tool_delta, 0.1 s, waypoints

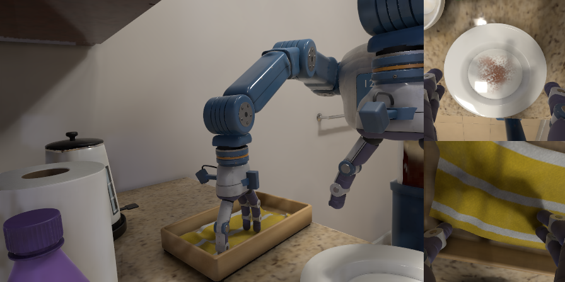R 37 262 513, 3 100 1, 50 -2 87, 109, tips 0 -64 145, 12 62 147, -12 62 147. L 205 140 310, 0 100 0, -58 0 81, 126, tips 0 75 145, 12 -74 147, -12 -74 147. Camera 302, -1 14 99, 100 6 0

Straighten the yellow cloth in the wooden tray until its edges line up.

R500501502499499500505t500498500i500502500m500502500 L500500500500500500500
